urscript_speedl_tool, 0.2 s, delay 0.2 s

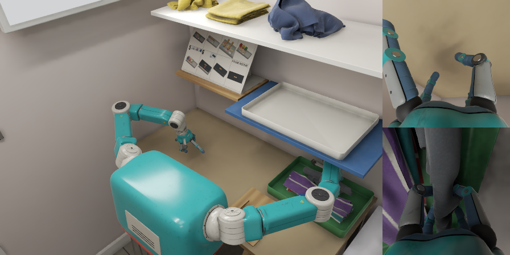R 557 1121 1015, 22 95 22, 97 -21 -6, 18, tips 0 -18 121, 12 0 122, 0 13 121, -15 0 122. L -98 1059 1272, 20 96 20, -62 28 -73, 47, tips 0 30 123, 96 0 108, 0 -30 123, -92 0 112. Base. Camera 1153, -5 59 80, 100 8 0

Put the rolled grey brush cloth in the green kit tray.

speedl(in_tool([0.001, 0.002, 0.009, 0.00, 0.00, 0.00]), a=5) # right
rq_move(249) # right
set_thumb([0.000, 0.000, 0.000]) # right
set_index([0.000, 0.000, 0.000]) # right
set_middle([0.000, 0.000, 0.000]) # right
set_ring([0.000, 0.000, 0.000]) # right
speedl(in_tool([0.000, 0.000, 0.000, 0.00, 0.00, 0.00]), a=5) # left
rq_move(159) # left
set_thumb([0.000, 0.000, 0.000]) # left
set_index([0.000, 0.000, 0.000]) # left
set_middle([0.000, 0.000, 0.000]) # left
set_ring([0.000, 0.000, 0.000]) # left
set_base([0.000, 0.000, 0.00])
